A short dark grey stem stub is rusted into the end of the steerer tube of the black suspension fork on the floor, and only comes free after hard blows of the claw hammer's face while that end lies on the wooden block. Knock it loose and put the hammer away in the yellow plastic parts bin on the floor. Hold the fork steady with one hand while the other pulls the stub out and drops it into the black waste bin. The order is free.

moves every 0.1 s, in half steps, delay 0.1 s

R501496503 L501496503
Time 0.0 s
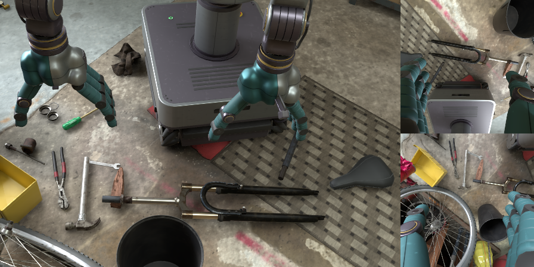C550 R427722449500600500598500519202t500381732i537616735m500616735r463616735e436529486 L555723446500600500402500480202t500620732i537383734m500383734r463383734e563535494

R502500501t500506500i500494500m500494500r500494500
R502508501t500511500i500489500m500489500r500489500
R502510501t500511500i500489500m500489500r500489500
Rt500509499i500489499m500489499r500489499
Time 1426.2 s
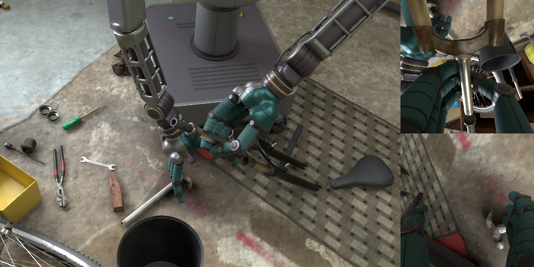C550 R529828477549586483416541465202t500380732i537617734m500616734r463616735e461646510 L530751451439574470534490407000t500510731i537494735m500488735r463499732e643599512

R491502511r500505498
R494500510
hold
R496498505502502501500
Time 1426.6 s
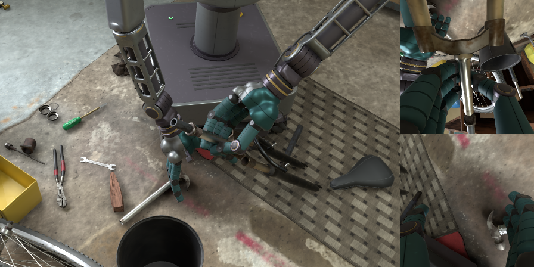C550 R527829478549585483416541465202t500380732i537617734m500616734r463617734e461647511 L530751451439574470534490407000t500510731i537494735m500488735r463499732e643599512

hold
R498496504
R498496504
Rr500503499
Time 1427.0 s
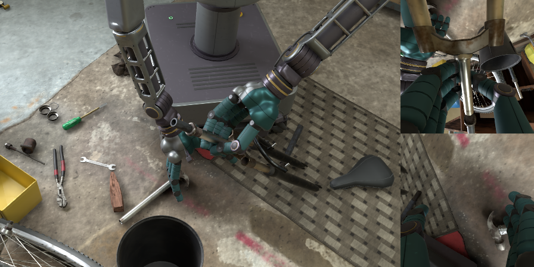C550 R527829479549586483416541465202t500380732i537617734m500616734r463618734e461647511 L530751451439574470534490407000t500510731i537494735m500488735r463499732e643599512

hold
R489498511502502501500r500502499
R475500524
R463500532503502503500
R460500535503502503500
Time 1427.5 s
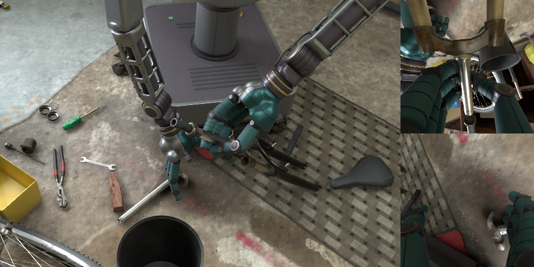C550 R525829480548586484415541465202t500380732i537617734m500616734r463617734e459647512 L530751451439574470534490406000t500510731i537494735m500488735r463499732e643599512

R459500531505502504500r500502499
R457498530505502504500
R457498526
R455500525503502503500
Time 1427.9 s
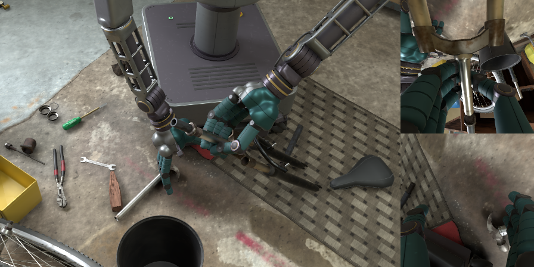C550 R517830486545588485414539467202t500380732i537617734m500616734r463616734e451646514 L530751451439574470534490407000t500510731i537494735m500488735r463499732e643599512

R454498522503502503500r500504499
R452498523
R451496519e497490490
R456496517e503490488
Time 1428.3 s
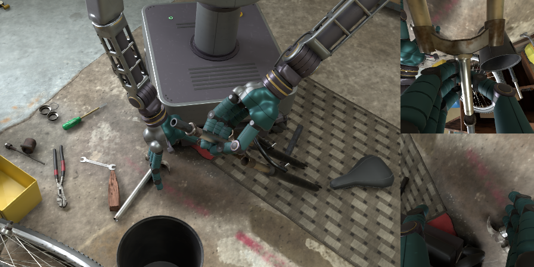C550 R508831491543589486413537468202t500380732i537617734m500616734r463616735e445645516 L530751451439574470534490407000t500510731i537494735m500488735r463499732e643600512

R461496512502500501500r500505498e502494490
R465498512
R478496506
R495492502
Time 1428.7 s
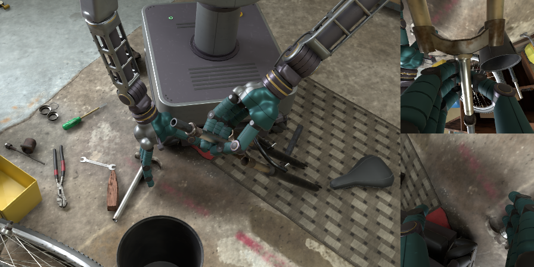C550 R500831493543589486413537468202t500380732i537617734m500616734r463615735e443644516 L530751451439574470534490407000t500510731i537494735m500488735r463499732e643600512

R505476498r500507497
R510456496r500506498
R504436491
R496426490r500498501e428454507
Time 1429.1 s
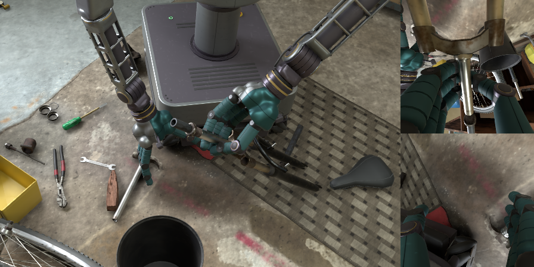C550 R500827493543589487413537468202t500380732i537617734m500616734r463621733e438641516 L530751451439574470534490406000t500510731i537494735m500488735r463499732e643599512

R490440492r500495501e450462501
R500466500r500495501e488478487
Rr500497501e514490477
hold
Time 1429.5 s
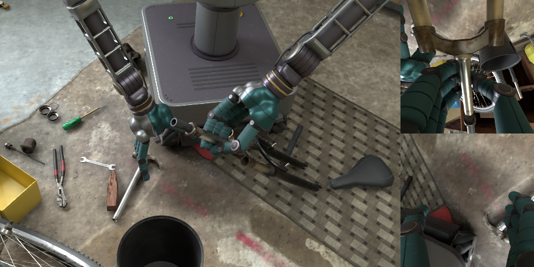C550 R498818491542590487412537469202t500380731i537617734m500616734r463617734e426635520 L530751451439574470534490407000t500510731i537494735m500488735r463499732e643600512

hold
hold
R480496492499500502500
R456496480498500504500
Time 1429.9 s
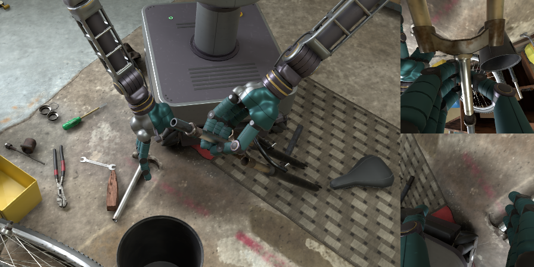C550 R498817491543589487413538468202t500380731i537617734m500616734r463617735e426635519 L530751451439574470534490407000t500510731i537494735m500488735r463499732e643600512

R431496463497502507500
R422498459499500508500
R408502451498502510500 Li500508497
R407500447498500510500
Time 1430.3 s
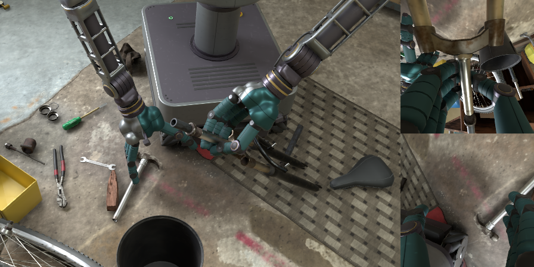C550 R486818485540591485411534469202t500380731i537617734m500616734r463616735e430631512 L530751451439574470534490407000t500510731i537494735m500488735r463499732e643599512

R403504452497500512500
R408508449497500512500
R412522462498502510500 Li500509496
R425536472
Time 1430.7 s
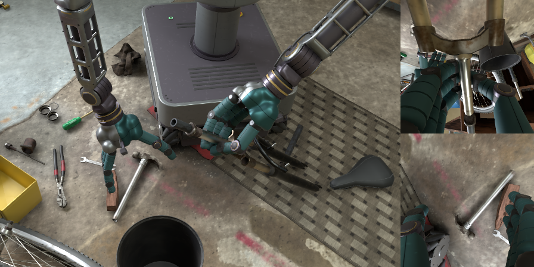C550 R467819475535592484410529469202t500380731i537617734m500616734r463616735e437628506 L530751451439574470534490407000t500510731i537494735m500488735r463499732e643599512

R453550487
R481556494
R498552499
R503540499
